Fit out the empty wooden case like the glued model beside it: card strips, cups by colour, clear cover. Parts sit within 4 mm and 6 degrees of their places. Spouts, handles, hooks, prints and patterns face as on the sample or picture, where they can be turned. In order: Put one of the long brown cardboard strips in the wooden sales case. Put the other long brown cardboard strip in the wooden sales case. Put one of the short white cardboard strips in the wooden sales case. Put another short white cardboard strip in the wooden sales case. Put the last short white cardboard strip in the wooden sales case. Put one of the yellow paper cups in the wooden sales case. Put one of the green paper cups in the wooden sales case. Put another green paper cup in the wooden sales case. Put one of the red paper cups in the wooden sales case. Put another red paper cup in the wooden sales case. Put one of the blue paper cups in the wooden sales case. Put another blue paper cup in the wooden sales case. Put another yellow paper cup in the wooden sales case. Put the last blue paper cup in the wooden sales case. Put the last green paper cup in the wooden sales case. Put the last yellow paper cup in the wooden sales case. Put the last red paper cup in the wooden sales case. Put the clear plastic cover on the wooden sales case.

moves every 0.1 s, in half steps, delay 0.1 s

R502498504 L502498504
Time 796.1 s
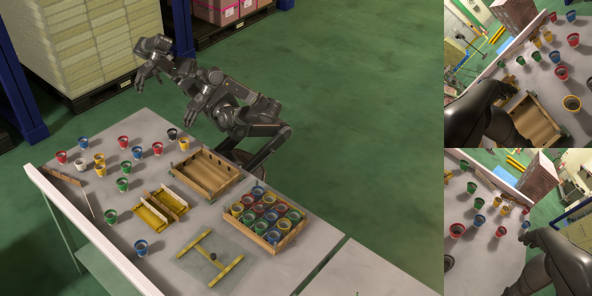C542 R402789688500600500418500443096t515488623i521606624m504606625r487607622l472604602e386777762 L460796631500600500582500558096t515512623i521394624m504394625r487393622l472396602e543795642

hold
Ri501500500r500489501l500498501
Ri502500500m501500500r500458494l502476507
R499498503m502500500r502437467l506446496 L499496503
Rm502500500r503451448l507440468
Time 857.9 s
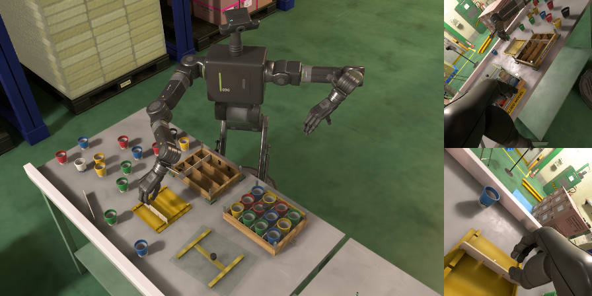C542 R413834545483598504430491429013t515533624i523561625m506561625r490540566l479539560e418791638 L590788603500600500594500534096t515512623i521394624m504394625r487393622l472396602e640772673

R508544494500498500500
R506540495
R504534498
R501530502t500503500i501497500m500498500
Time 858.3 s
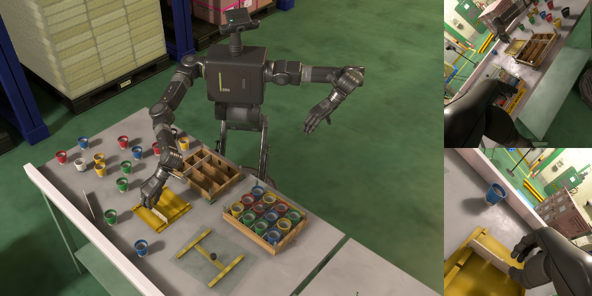C542 R415840544483598504431491428013t515533624i523561625m506561625r490540566l479539560e421794637 L590788603500600500594500534096t515512623i521394624m504394625r487393622l472396602e640772673

R501524502t500505500i501495500m500495500
R499518503i500495500
R499510503500498500500t500505500i500494500m500495500
Rt500504500i500494500m500495500
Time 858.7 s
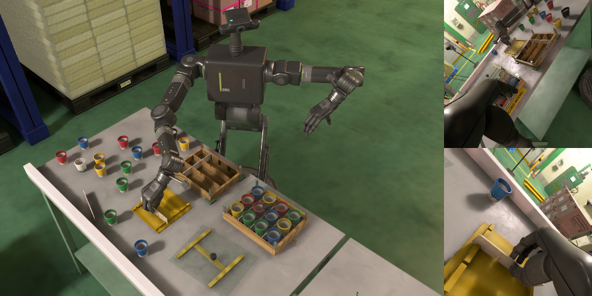C542 R415846544483598504431491428005t515537624i524557626m506557625r490540566l479539560e422796637 L590788603500600500594500534096t515512623i521394624m504394625r487393622l472396602e640772673

Rt500504500m500495500
Rt501503499i499498499m500499499
Rt501508497i498497498m500499498r500500498l500501498
R496496502t501510496m500498498r500500497l501500497
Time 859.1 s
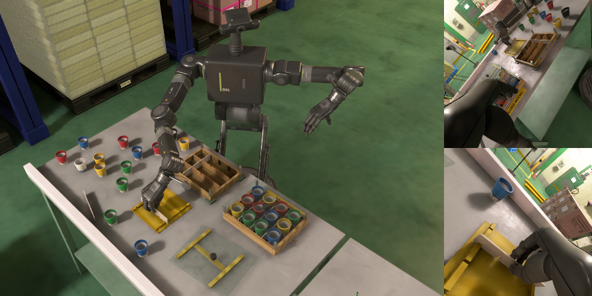C542 R415846544483598504431491428000t515538625i525553626m506553626r490540566l479539560e422797638 L590788603500600500594500534096t515512623i521394624m504394625r487393622l472396602e640772673

R498476501t501510497i499495498m499496498l501500497
R499452503i499494498r500500497l501500497
R499436503r500500497
R497440503l500500498
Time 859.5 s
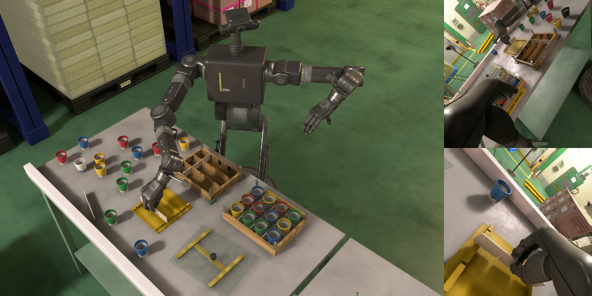C542 R415843544483598504431491428000t515540624i524553626m506554625r491540562l480539556e421795637 L590788603500600500594500534096t515512623i521394624m504394625r487393622l472396602e640772673

R497460503r499500497l500500498
R499482503
Rr500501498l500501498
hold
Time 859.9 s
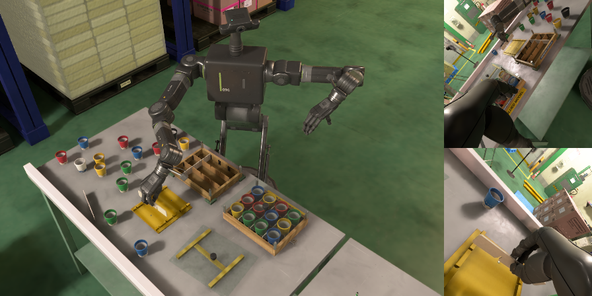C542 R415835544483598504431491428000t515540624i524553626m506554625r490540559l479539553e420792637 L590788603500600500594500534096t515512623i521394624m504394625r487393622l472396602e640772673

hold
R506488508500492500500r499501499l500501499
R518478516500484500500
R535474528500472500500e452502524
R550476539500464500500r500501499l500501499e444504532
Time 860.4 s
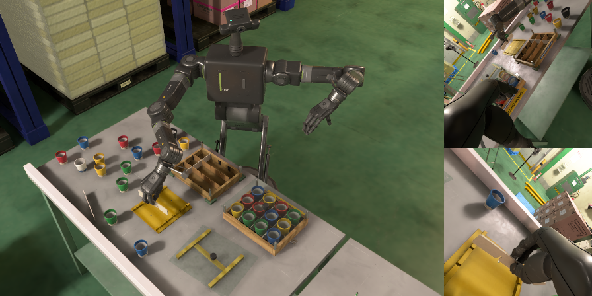C542 R416833545483598504435491425000t515540624i524553626m506554625r490541557l478541552e418792638 L590788603500600500594500534096t515512623i521394624m504394625r487393622l472396602e640772673

R561482547500458500500
R564486550499456498500
R566492549499456498500
R563494548500456500500
